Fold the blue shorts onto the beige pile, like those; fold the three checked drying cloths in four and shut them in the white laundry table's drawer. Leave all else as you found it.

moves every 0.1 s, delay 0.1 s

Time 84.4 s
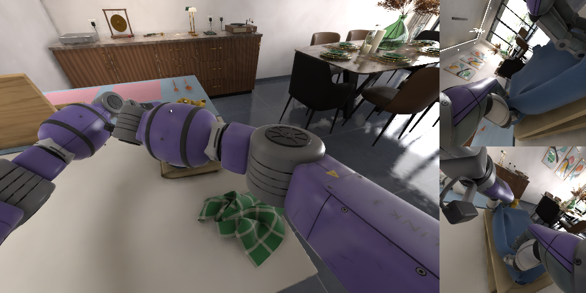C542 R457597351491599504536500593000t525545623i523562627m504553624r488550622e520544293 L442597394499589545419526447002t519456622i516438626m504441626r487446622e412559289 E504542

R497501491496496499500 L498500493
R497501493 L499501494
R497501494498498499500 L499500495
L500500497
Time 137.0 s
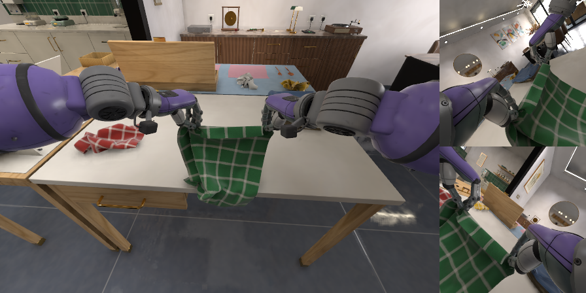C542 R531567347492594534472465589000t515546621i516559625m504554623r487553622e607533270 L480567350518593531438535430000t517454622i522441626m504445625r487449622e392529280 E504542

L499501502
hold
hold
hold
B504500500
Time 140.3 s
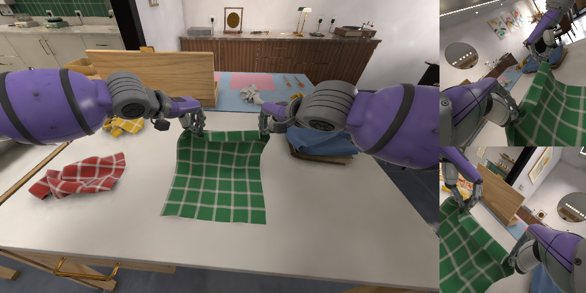C542 R532577355493597525471474592000t515546621i516559625m504554623r487553622e603536274 L481576358514596523436527428000t517454622i522441626m504445625r487449622e397530285 E504542

R503521514494499499500 L500521515495501504500
R502522514494499499500 L499522514494501504500
R502522513494499498500e489501510 L499523513494501504500e515502511
R502522513494499498500 L500522513495500504500e516502511
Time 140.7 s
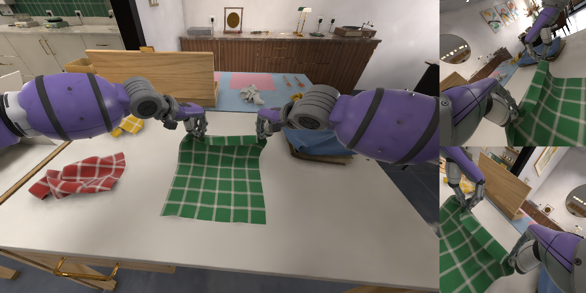C542 R532585360494598516469483594000t515546621i516559625m504554623r487553622e599538278 L481585363509598515434517427000t517454622i522440626m504445625r487449622e403532290 E504542

R502521513495499497500 L500522513495500503500e517505511
R502523512495499497500 L500523512495501503500
R502523512495498498500 L499524512495502504500
R502523511494498498500 L499524511495501504500
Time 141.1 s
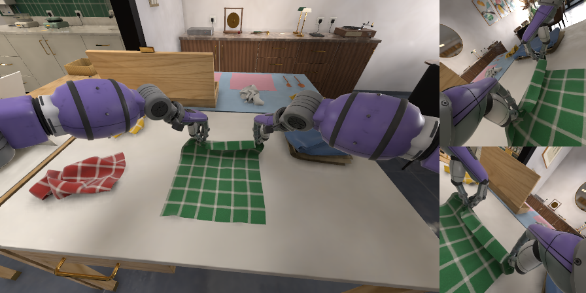C541 R532595365497600508467491594000t515546621i516559625m504554623r487553622e594539283 L481595368505600508432509427000t517454622i522440626m504445625r487449622e410534295 E504542

R502520509495498498500 L500521510496501503500
R502518508496499498500 L500518508496501503500
R503514506497499498500 L499514506
R502510504 L499510504498501502500
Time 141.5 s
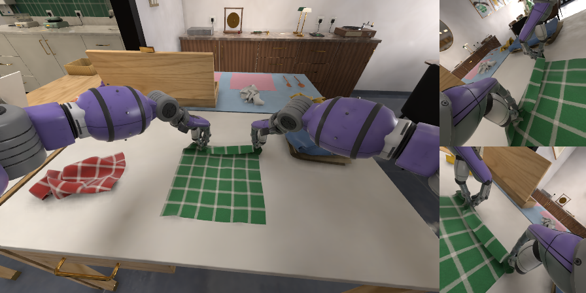C542 R532603368499600501465498594000t515546621i516559625m504554623r487553622e588542286 L482603371501600501431502428000t517454622i522440626m504445625r487449622e417539298 E504542

R502506502499499499500 L498506503
Rt504527485
hold
L499500500
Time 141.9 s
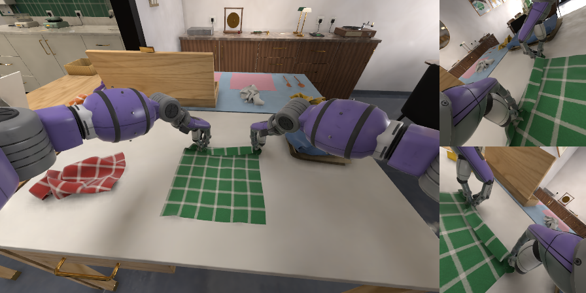C542 R532605369500600500464500593000t515547621i516559625m504554623r487553622e586543287 L481605372500600500430500428000t517454622i522440626m504445625r487449622e419540299 E504542

Ri503477491r500499500
R502500502m501493497 L499501502500499500500
R502501504501501500500 L499501504
R500501507r500499500 L499501507501499499500
R500501509502501501500t500525485m500494497 L500501509501498499500
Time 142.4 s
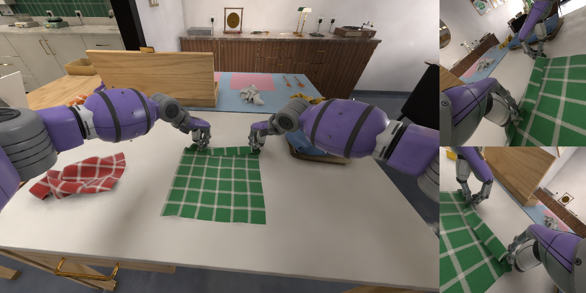C541 R533605369500600500464500593000t521549621i527559626m504553623r487553622e585543287 L481605373500600500431500428000t517454622i522440626m504445625r487449622e420540299 E504542

R500501511502502501500r500499500 L499502511502497499500
R500502513502502501500t499526485 L500502512502497499500
R499502514502502501500 L500502513502497499500
R499502514503502500500 L500502514502497499500
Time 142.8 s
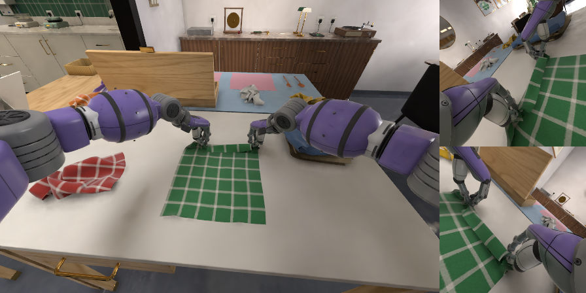C541 R533606374499600503466497594000t521549621i528559626m504552623r487552622e583545289 L481606377502600502434503425000t517454622i522441626m504445625r487449622e422542300 E504542

R499502512 L500502513502498499500
R500502510502501501500 L501502511502498499500
R500501508 L500502508501498499500
R500501506501501500500 L500501506501499499500
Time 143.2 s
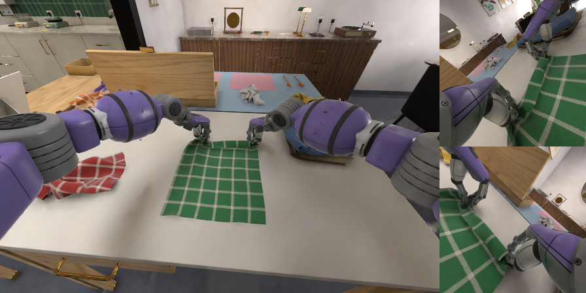C542 R532607379498600505468494595000t521549621i528559626m504552623r487552622e579546290 L481607383504600505436506423000t517454622i522441626m504445625r487449622e426544301 E504542

R500500504501501500500
hold
hold
hold
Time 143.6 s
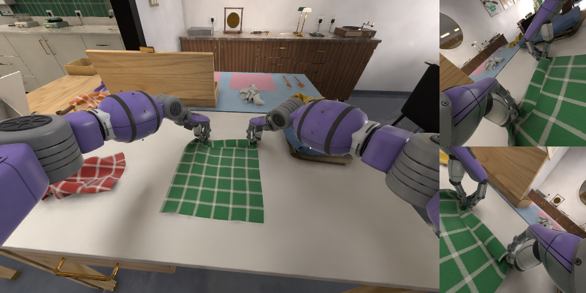C542 R532607381498600507469493595000t521549621i528559626m504552623r487552622e577546291 L481607384504600506437507423000t517454622i522441626m504445625r487449622e427545301 E504542

L500500500
Rt499525485 Lt503472484
R500501500501500500500t497517491i492481492m501497499r500501500 L500500500501499499500t502480490i498519493m500507496r500498500
Rt495500499i493490496m500502501r500505500 Lt499497499i499509497m500501499r500495500
R500501499502500501500t495486503i496498499m500507503r500508500 L499501500501500499500t498511502i499501499m500496500r500492500
R500500500502501501500t496485504i498497499r500506500 L500501501501500499500t498511502i500502499m501497500e498498500
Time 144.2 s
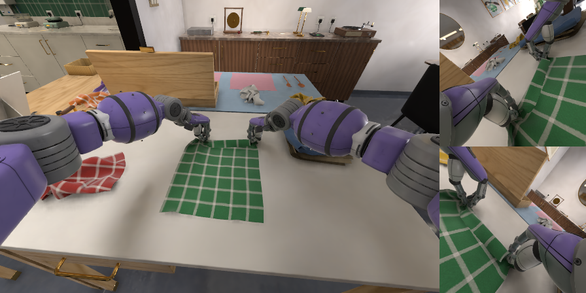C542 R532607381498600508469492595000t519549621i523560626m504552623r487553622e578547291 L482607384505600507438508422000t516454622i521440626m503445625r487447622e427545301 E504542

R501501500502501501500t496482503i499502499m500510502r500507500e504498499 L500501501502499499500t499515502i500497499m501493500r500493500
R500501501502501501500t498492501i499502500m500503500r500502500 L500501500502499498500t500508501i500497500m500497500r500497500
R500500501503501501500t500494500i500506500m500505500r500506500 L499501500502498498500t500507500i500494500m500494500r500494500
R499502500503501501500t501500500i500503501m500501500r500502500 L500502501502498498500t500502500i500497500m500497500r500497500
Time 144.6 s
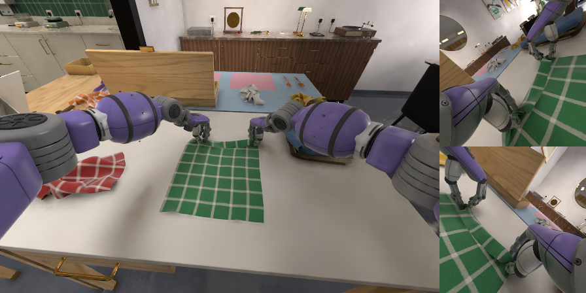C542 R532607381496599511470489595015t514531625i521560625m504562626r487561622e579546290 L481607385507599509438511422014t515468624i521439625m504439625r487439622e425544301 E504542

R500502501503501501500t501496500i500507500m500506500r500506500 L500501502503498498500t500504500i500494500m500495500r500494500
R500501502504501501500t500499500i500502500m500502500r500502500 L499501502503498498500i500497500r500497500
R500501505504502501500t500495500i500506500m500505500r500506500 L498502505504496497500t500505500i500495500m500495500r500495500
R501502508504502501500i500504500 L497502508504495497500
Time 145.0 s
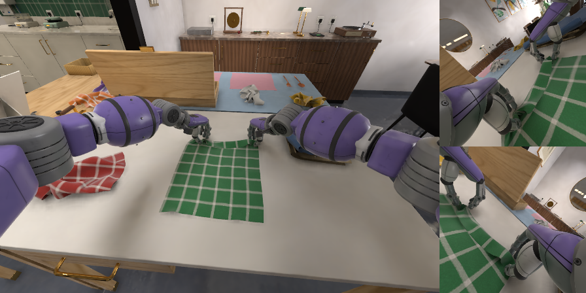C542 R532608382495599515472484595022t515528625i521565625m504566626r487566622e580547289 L481608385509599513441516421023t515472624i521434625m504434625r487434622e424544300 E504542

R501503511504501501500m500503500 L495502511503494498500
R501502513504501501500i500501500m500501500r500501500 L495501514503494498500t500503500i500497500m500497500r500497500
R501501514504502501500t500497500i500502500m500503500r500502500 L495501515503495498500
R502502515504502501500t500496500 L494502515503495498500
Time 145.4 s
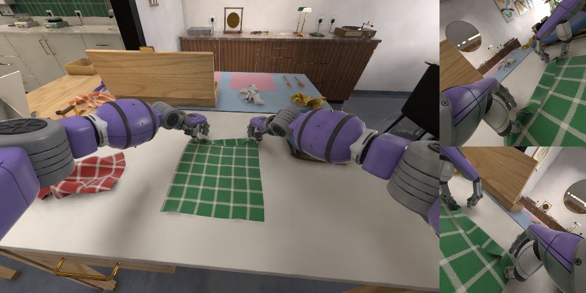C541 R533608386494598521474478594029t515525625i521569625m504569626r487570622e578549290 L480608390512598519448522417031t515476624i521431625m504430625r487430622e425546300 E504542

R501502515504502501500 L494502515503496499500
R502502515504502500500t500497500 L494502515504496499500
R501503515504501500500t499498500 L494502516504497498500
R502503515504501501500t499496500i500502500m500502500r500502500 L494502516504497498500t499504500i500498500m500498500r500498500
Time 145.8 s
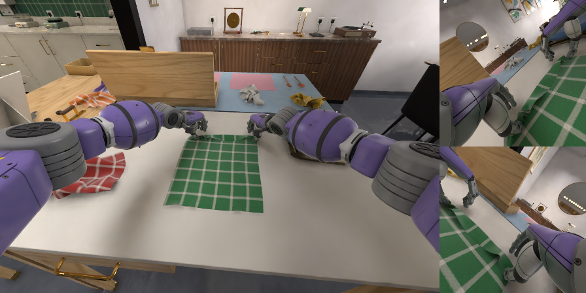C541 R533608392493596526477473594034t516522624i521571625m504571626r487571622e573550292 L477608396513596524454527415033t516477624i521429625m504428625r487428622e428548301 E504542

R502502515504502501500 L495501516504498498500
R502501514504502501500t498495500i500503500m500502500r500503500 L495500515504498499500t498506501i500497501m500497501r500497500
R502498512504501500500t498494500i500503500m500503500r500503500 L497497511504497498500t498506501i500497501r500497500
R502493509504501500500t497494500 L498492508504497498500t497507501i500497500m500497500r500497500
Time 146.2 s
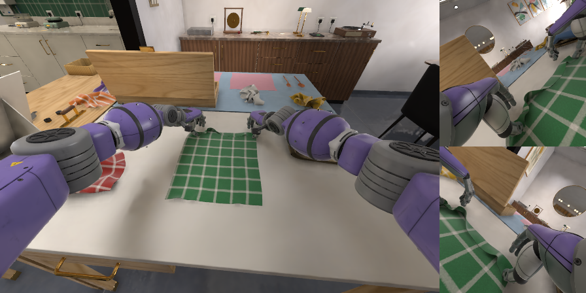C541 R533607398492595531480468592038t516520624i521573625m504573626r487573622e568551293 L476607402515595529458532415037t517479624i521427625m504426625r487426622e434551301 E504542

R501488505504501500500t497494500i500503500m500503500r500503500 L498488505503498499500t497507500i500498500r500497500
R499485503t499498500 L500485503502499500500t499503500
R500483501502500500500t501501500 L502484501501499500500t500499500m500499500
R500484501t501500500i500503500m500503500r500503500 L502484501501499500500t501499500i500497500m500497500r500497500e494485502
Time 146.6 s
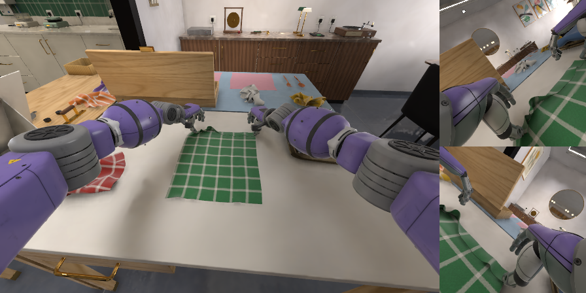C542 R534603401493593536481464591048t514514624i521576626m504576626r487577622e567551293 L475603405515593533461537415048t514487625i521424626m504424625r487423622e433549301 E504542

R500486500t501500500e506491501 L501486500
R499488500r500503500 L500487500
R499490500 L501490500500499499500t500501500m500499500
R500494500500500501500 L501494500
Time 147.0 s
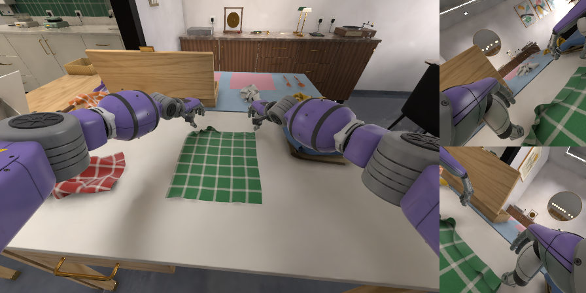C541 R533597401493593537480463591050t515514624i521579626m504579626r487580622e570547293 L476596405515593534462538415050t515485625i521421626m504421625r487420622e430543302 E504542

L501497500500500500500
R500499500
hold
hold
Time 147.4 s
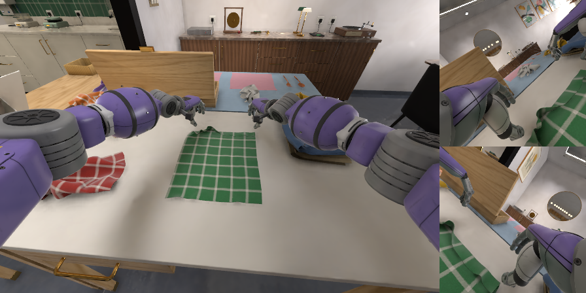C542 R533595401492593537481462591050t515514624i521579626m504579626r487580622e570547293 L476595405515593534462538415050t515486625i521421626m504421625r487420622e430543302 E504542

hold
R500500499 L500499499
R499499498499500499500t500498500i500502500m500502500r500502500 L500499497499499500500t500502500i500497500m500497500r500497500
R498499496498501499500t500497500i500503500m500503500 L499498495498498501500t500503500
R497498494498501500500t500498500i500502500m500502500 L499498494498498501500t500502500m500498500
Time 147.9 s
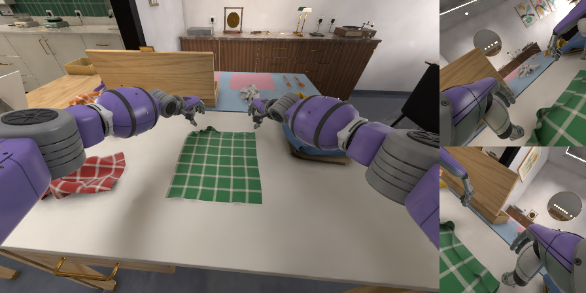C542 R533595400492593536481463591051t515514624i521579626m504580626r487581622e571546293 L476595404515593534463537415051t515486625i521420626m504420625r487420622e429542302 E504542

R497498492497501500500t500496500i500504500m500504500r500504500 L500498493498498501500t500504500i500496500m500496500r500497500
R497497491497501500500t500498500i500502500m500502500r500502500 L500498491497497501500i500498500m500498500
R496497491496502499500t500494500i500505500m500505500r500505500 L500497490496497501500t501505500i500495500m500495500r500495500
R496498490496502499500t501498500i500502500m500502500r500501500 L499497489496497501500t501503500i500498500m500498500r500497500
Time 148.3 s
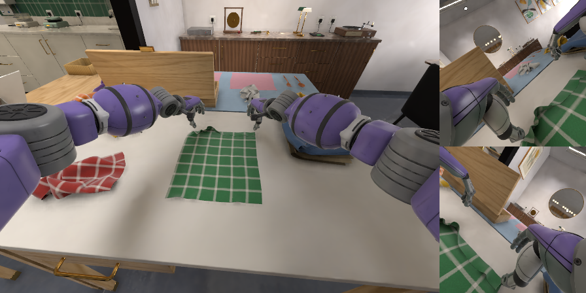C542 R532594397493594533482466592058t514510624i521583626m504584626r487584622e573545293 L476594401513594531465534413059t514490625i521416626m504416625r487416622e426540302 E504542

R495497489496502500500t501494500i500506500m500506500r500505500 L500498488496497501500t500505500i500495500m500495500r500495500
R497498488497502500500t500498500i500502500m500502500r500502500 L499498488497497501500
R496498488496502500500t500494500i500506500m500506500r500506500 L500498487496497501500t500505500i500495500m500494500r500495500
R496499487496502499500t500498500i500502500m500502500r500502500 L499498487496496501500m500496500e493492498
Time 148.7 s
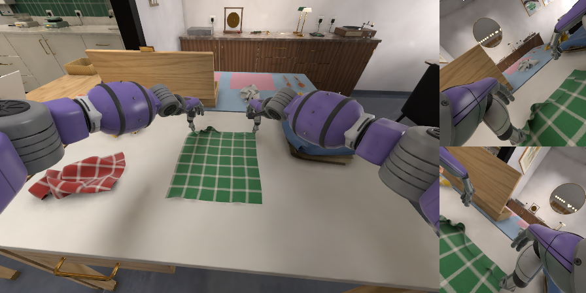C542 R530593393495596528485471594068t515506624i521588626m504588626r487588622e575544292 L475593396510596527469529409068t515495625i521411626m504412625r487411622e423538300 E504542

R495498487496502499500t500494500i500506500m500506500r500506500 L499499486496496501500t500505500i500495500m500495500r500495500
R495499486495503500500t500497500i500502500m500502500r500503500 L499500485496497501500
R495500485495503500500t500494500i500506500m500506500r500506500 L499500485495497501500t500505500i500495500m500495500r500495500
R494500484495503500500t500497500i500502500m500503500r500503500e504495499 L499499484495496501500t500504500
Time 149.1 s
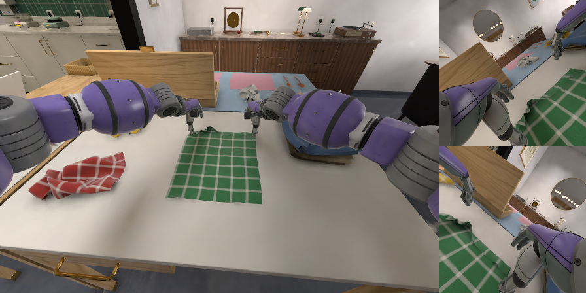C541 R528593387496597523488477597078t515501624i521593626m504593626r487594622e577544291 L475593391507597522473523406079t515500625i521406626m504406625r487406622e419536299 E504542

R494500483495503500500t500494500i500506500m500506500r500506500e504495499 L500499483495496501500t500505500i500495500m500495500r501495500
R494499482494503500500t500497500i500503500m500503500r500503500e504495499 L499500482494496501500
R494501481494503500500t500495500i500505500m500505500r500505500e503496500 L499502481494496501500t500504500i499496500m500496500r500496499
R494503481494503500500e503498499 L499503480494496501500t500503499i499497499m500496500r500496499
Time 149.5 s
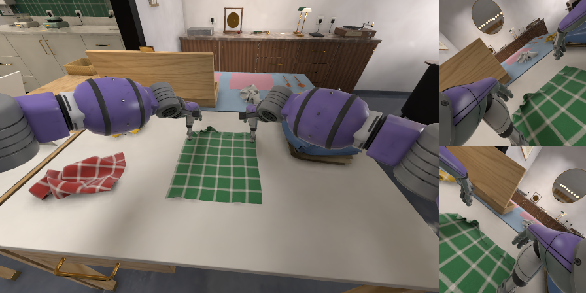C541 R526593380497599516492484598089t515495624i521599626m504598626r487599622e579542291 L474593383505599515479516404090t515506625i522400626m504401625r488400622e416534298 E504542

R494505481495503500500t500496499i500504499m500505499r500504500 L499505480495497500500t500503499i500497499m500496500r500496500
R493507481495504501500r500503500 L500507481495497500500t500503499r500497500
R494510482495504501500t500497499i500503499m500504499r500504500 L500510481495497500500t500503500i500495499m500497500r500498500
R494512482495503501500 L500511482495497500500m500498500
